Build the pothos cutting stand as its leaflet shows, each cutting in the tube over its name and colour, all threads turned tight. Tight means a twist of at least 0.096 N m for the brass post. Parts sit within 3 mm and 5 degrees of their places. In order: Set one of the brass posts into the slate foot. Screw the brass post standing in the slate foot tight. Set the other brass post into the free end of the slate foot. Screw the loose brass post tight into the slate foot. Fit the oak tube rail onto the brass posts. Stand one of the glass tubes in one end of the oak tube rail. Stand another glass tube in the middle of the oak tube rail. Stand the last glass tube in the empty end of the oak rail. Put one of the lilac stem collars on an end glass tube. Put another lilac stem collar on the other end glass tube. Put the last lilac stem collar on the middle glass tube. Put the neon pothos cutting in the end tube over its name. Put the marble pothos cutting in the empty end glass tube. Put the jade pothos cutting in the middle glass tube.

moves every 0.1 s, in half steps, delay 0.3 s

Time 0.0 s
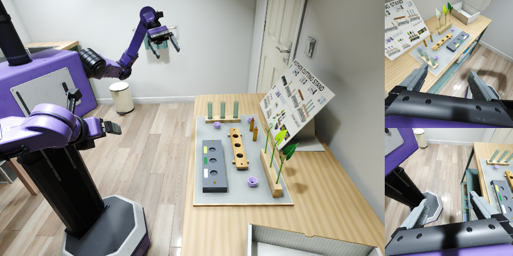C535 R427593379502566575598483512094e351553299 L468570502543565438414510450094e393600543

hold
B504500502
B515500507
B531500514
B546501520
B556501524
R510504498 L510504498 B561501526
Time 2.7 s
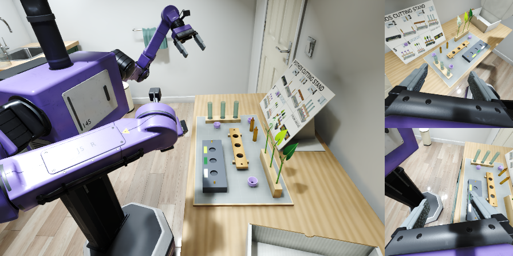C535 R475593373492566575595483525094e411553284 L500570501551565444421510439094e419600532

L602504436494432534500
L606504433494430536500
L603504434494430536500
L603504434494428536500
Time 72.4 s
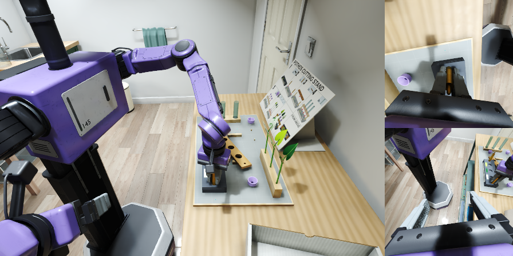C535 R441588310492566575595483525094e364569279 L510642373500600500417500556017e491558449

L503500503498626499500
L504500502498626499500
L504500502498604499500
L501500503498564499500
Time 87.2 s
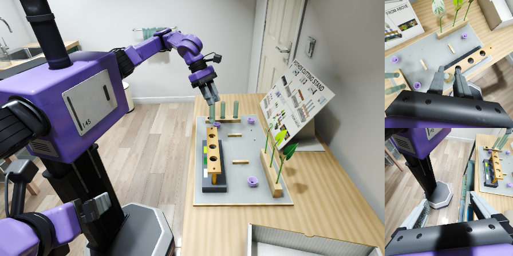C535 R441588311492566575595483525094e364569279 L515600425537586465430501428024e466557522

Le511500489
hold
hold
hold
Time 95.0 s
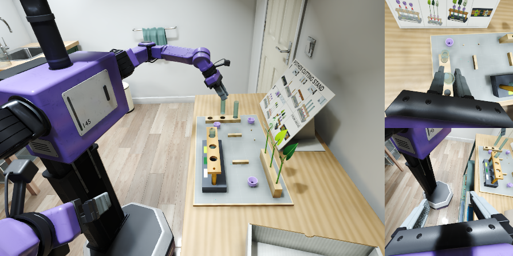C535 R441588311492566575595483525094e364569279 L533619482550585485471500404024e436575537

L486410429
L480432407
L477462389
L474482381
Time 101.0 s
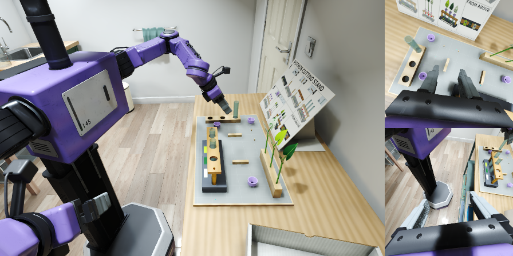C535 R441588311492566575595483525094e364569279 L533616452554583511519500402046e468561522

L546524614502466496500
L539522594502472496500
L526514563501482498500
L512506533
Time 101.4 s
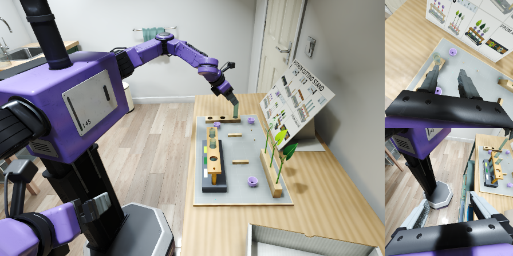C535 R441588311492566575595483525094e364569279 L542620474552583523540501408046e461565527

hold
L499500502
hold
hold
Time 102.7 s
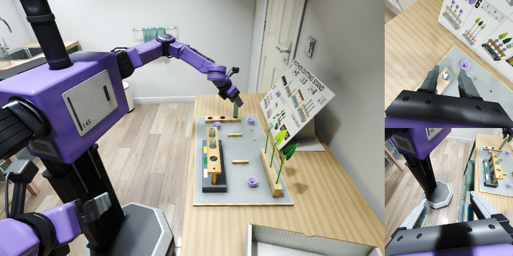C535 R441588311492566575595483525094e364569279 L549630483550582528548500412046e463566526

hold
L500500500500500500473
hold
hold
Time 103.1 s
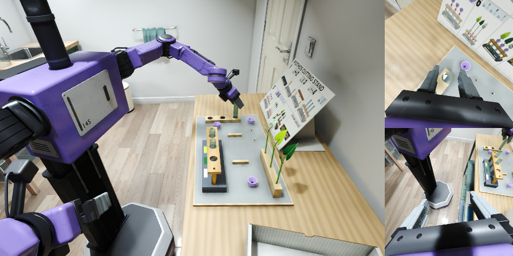C535 R441588311492566575595483525094e364569279 L549632484551582527548500412046e463566525

hold
L498488499
L498464499500500500493
L498434499500502500504
L499412497500504500500
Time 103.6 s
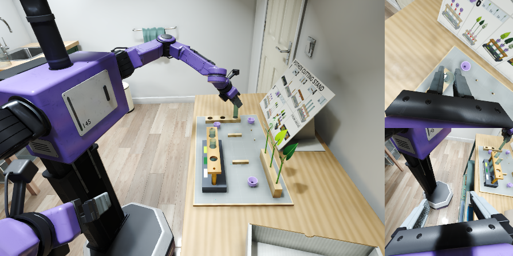C535 R441588311492566575595483525094e364569279 L549632484551582527548500412024e463566526

L499394493500506500500
L499382487500510500500
L494380474502514501500e497488503
L488382456502520501500
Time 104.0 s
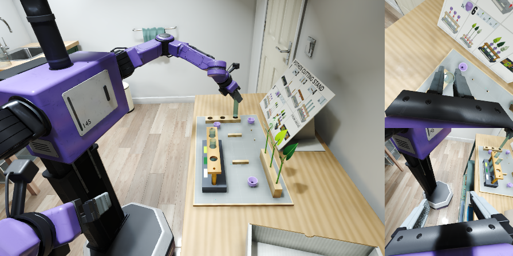C535 R441588311492566575595483525094e364569279 L549620483551582526546499411024e461564527

L476404432500524500500
L470428405500530500500
L461458386500534500500
L458480377500534500500
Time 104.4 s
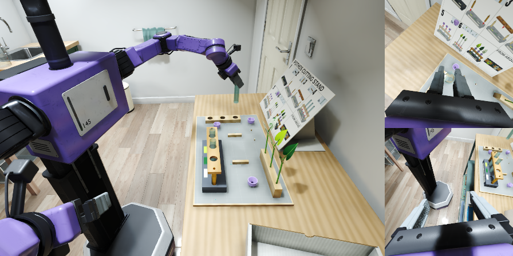C535 R441588311491566575595483525094e364569279 L548602479553582523539500408024e461562527

L457494374499534502500
L458498372499534502500
L456500371499536502500
L454500371498536499500
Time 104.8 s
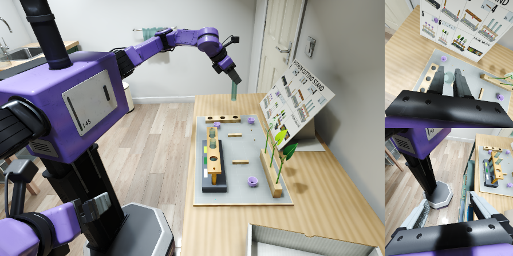C535 R441588311491566575595483525094e364569279 L541592458557581511518500402024e466557522

L454502371498536499500
L454502371498534499500
L454500371500534500500
L454500371500534500500e547488429
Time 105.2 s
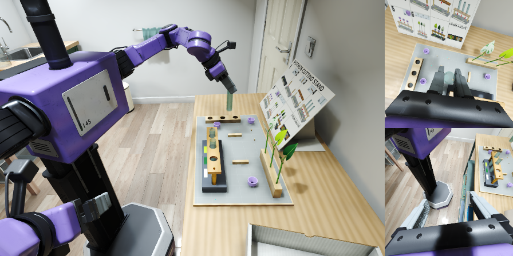C535 R441588311491566575595483525094e364569279 L532592435558582498497500400024e474552514

L454502371499536502500
L453506372497536501500
L456516376497536501500
L456532380498536499500
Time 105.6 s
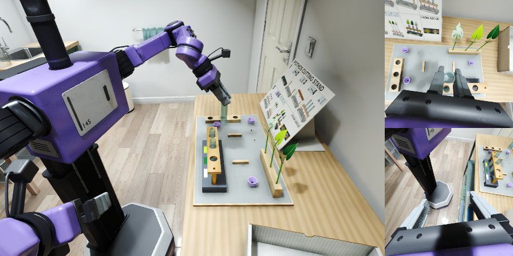C535 R441588311491566575595483525094e364569279 L524592412556582487476501403024e482549500

L463550400498532499500
L475558429498524499500
L486550462498514499500
L495530485
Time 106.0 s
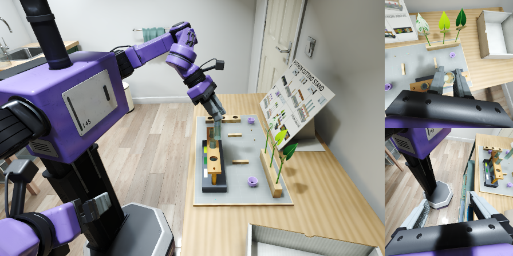C535 R441588311492566575595483525094e364569279 L517594393552582476458501409024e487549490

hold
hold
hold
hold
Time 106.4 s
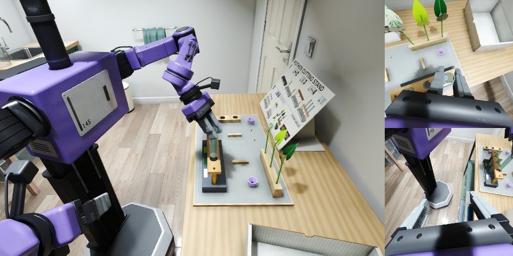C535 R441588311491566575595483525094e364569279 L513603383550582470448500414024e490552483

L501504503499502502500
L502508505501502503500
L500512504
L501514503
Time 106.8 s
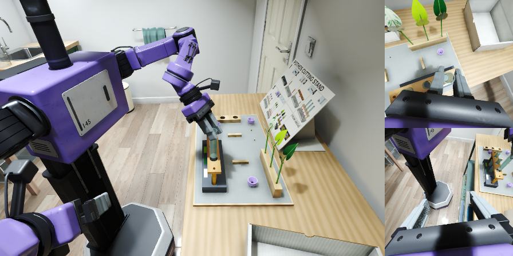C535 R441588311492566575595483525094e364569279 L513603383550582470448500415024e490553483

L500520500
L500524500
L500536500
L500546500
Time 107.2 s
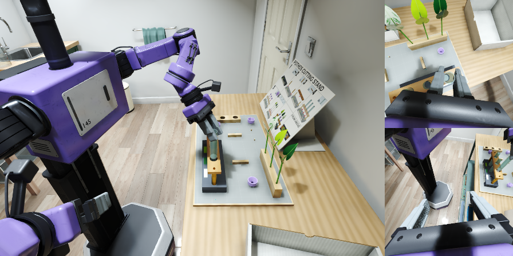C535 R441588311492566575595483525094e364569279 L514605384548582470447500415024e490553484

L500560500
L498568499
L497564501
L497550501
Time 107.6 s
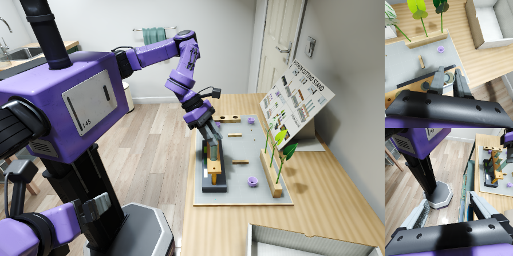C535 R441588311492566575595483525094e364569279 L514611384548582470447500415024e490556483

L499534502
L499524502
L499516502
L500512500
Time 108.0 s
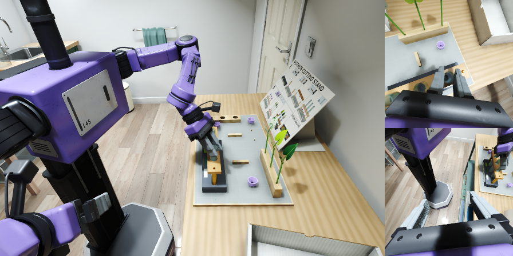C535 R441588311492566575595483525094e364569279 L513623384548582470447500415024e492562482

L500506500
hold
hold
hold
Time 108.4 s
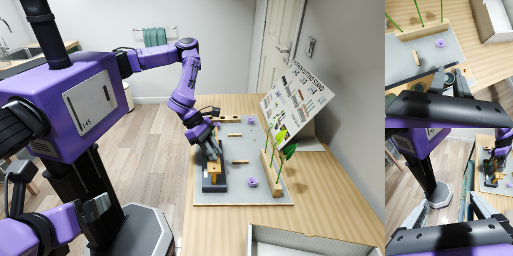C535 R441588311492566575595483525094e364569279 L513625384548582470447500415024e492563482

L499500502500500500514
hold
hold
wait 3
L497488503
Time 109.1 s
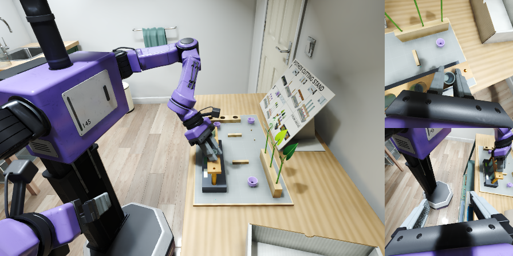C535 R441588311492566575595483525094e364569279 L513626384548582470447500415024e492563482

L489466506
L500448506498504499518
L527444503499508497500
L565458494497514497500
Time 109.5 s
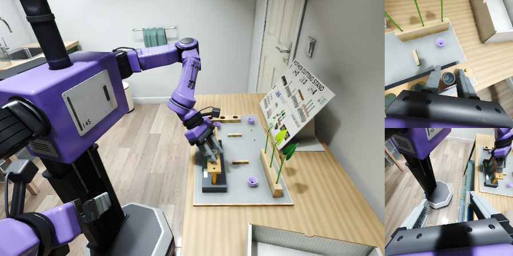C535 R441588311492566575595483525094e364569279 L513625384548582470447500415038e491562483

L599476485497520497500e500514506
L616506481495524496500
L614536480496524494500
L593570484494522493500
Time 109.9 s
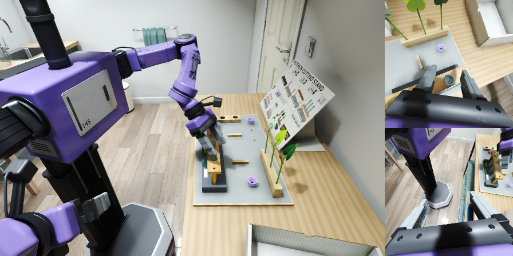C535 R441588311492566575595483525094e364569279 L517617384548581467444500417056e491559485

L566598488495518496500
L542606492495514496500
L526596495497510497500
L514568497
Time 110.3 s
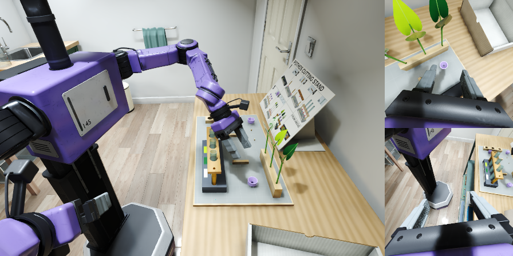C535 R441588311492566575595483525094e364569279 L538623380544579458431500427056e492568483

hold
L500512500
hold
hold
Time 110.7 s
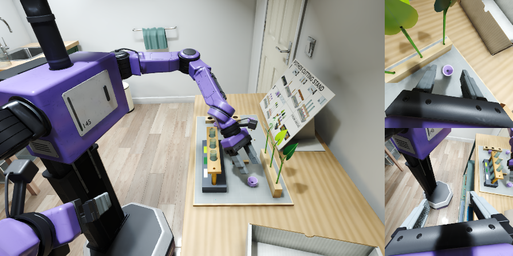C535 R441588311492566575595483525094e364569279 L543639379543578454427500431056e492575481

hold
L505518493
L511536485
L513550479
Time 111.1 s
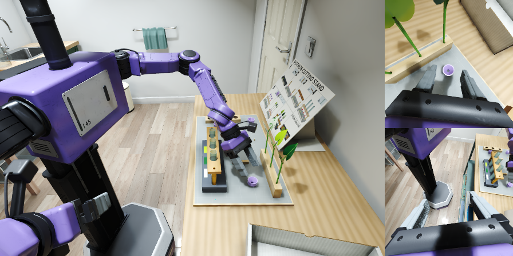C535 R441588311492566575595483525094e364569279 L543639379543578454427500431056e492575481

L515550480
L512542486
L510530491
L504516495
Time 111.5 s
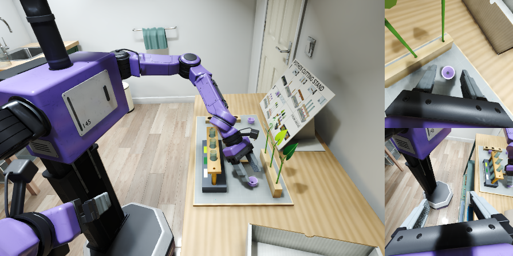C535 R441588311492566575595483525094e364569279 L545647376543578454427500431056e492579476

hold
hold
hold
L500500500500500500470
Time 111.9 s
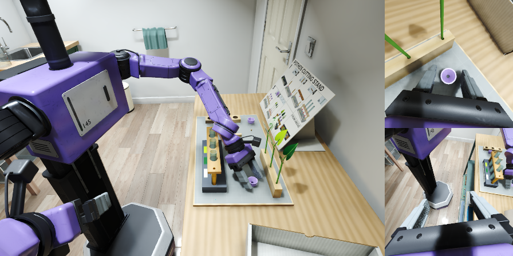C535 R441588311492566575595483525094e364569279 L546651375543578454427500431056e492581474

hold
hold
hold
hold
L500500500500500500492
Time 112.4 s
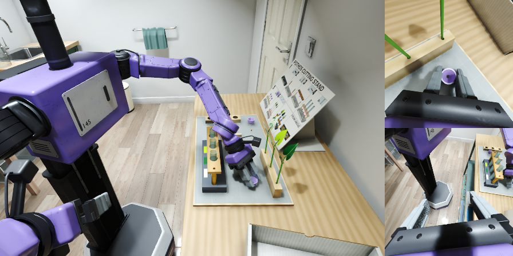C535 R441588311492566575595483525094e364569279 L546651375543578454427500431032e492581474

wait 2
L497478501500502500500
L495454502
L486424503500504500500
L474412506500506500500
L460400507500510500500e497456538
L455396509500512500500
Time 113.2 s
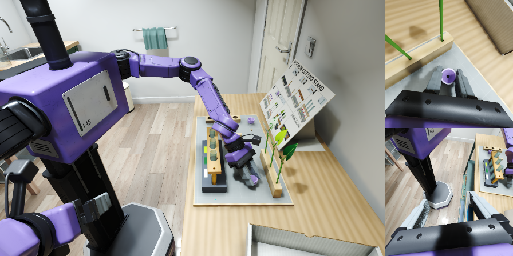C535 R441588311491566575595483525094e364569279 L546646375543578454427500432032e492578476

L450392510500514500500
L445394512502514501500
L434402514502516501500
L421418517501516503500
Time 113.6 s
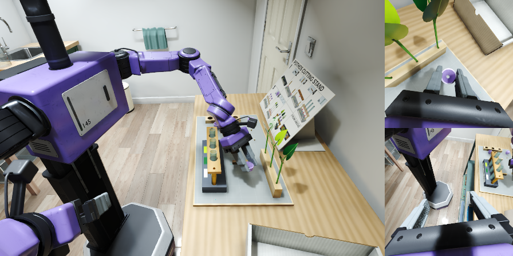C535 R441588311492566575595483525094e364568279 L540631376541577452424500435032e492572481

L407454520499518502500
L400488521499520502500
L412516520500518500500
L436526514500514500500
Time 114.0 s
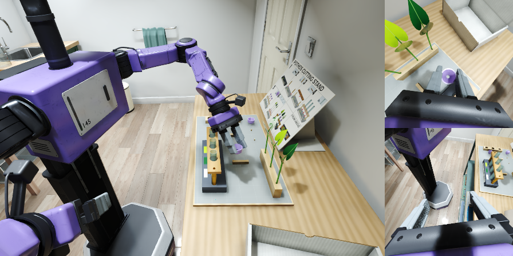C535 R441588311491566575595483525094e364568279 L529613379537578449418500442032e490563489

L464524509
hold
hold
hold
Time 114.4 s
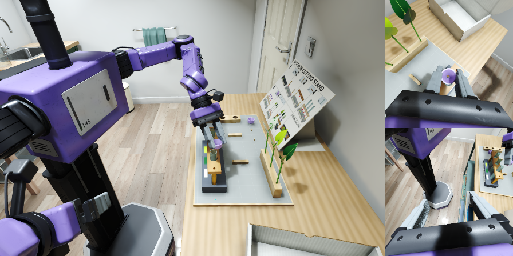C535 R441588311492566575595483525094e364568279 L513614383531577445412500452032e487563497

L500502500502502501500
L499508502
L501512503
L501514503
L502514501
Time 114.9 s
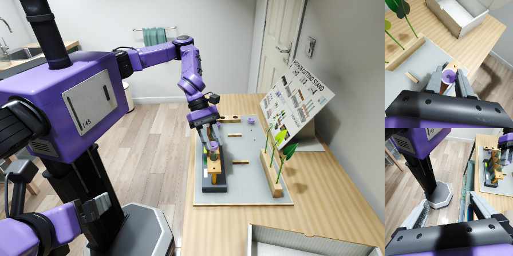C535 R441588311492566575595483525094e364568279 L511615383530578444412500453032e487563497

L502516501
L500516500
L500516500
hold
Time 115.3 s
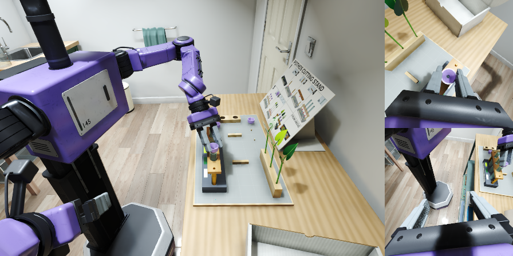C535 R441588311492566575595483525094e364568279 L512617383529578445412500453032e487564496

hold
hold
L500500500500500500515
hold
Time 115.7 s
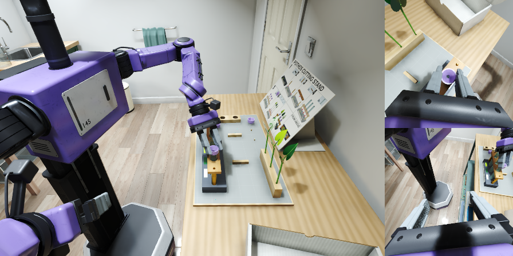C535 R441588311492566575595483525094e364568279 L512620383529578445412500453032e487565496

hold
hold
L499496502
L494480508
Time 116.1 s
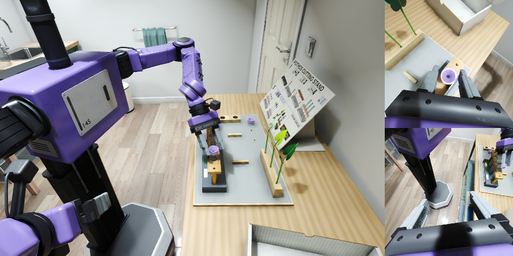C535 R441588311492566575595483525094e364568279 L512620383529578445412500453047e487565496

L490460520
L489444537
L490444554501498503509e470486551
L499458580503494503500e457494567
L507478603503492503500
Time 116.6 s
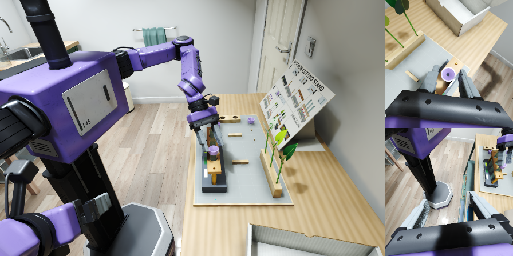C535 R441588311492566575595483525094e364568279 L511614386530578445412500453047e485563500

L514494618505490504500
L515498625505490504500
L516502628505488504500
L516502628506488502500
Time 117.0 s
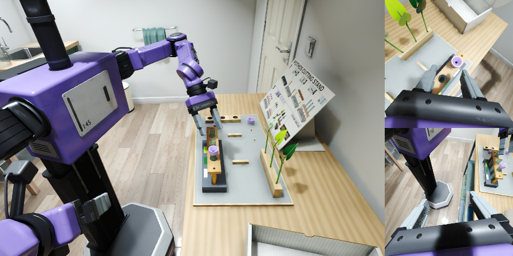C535 R441588311492566575595483525094e364569279 L511609400530579447413500450056e479562509

L516502628505488504500
L516502628507490505500
L518506629507490505500
L519512627507490505500
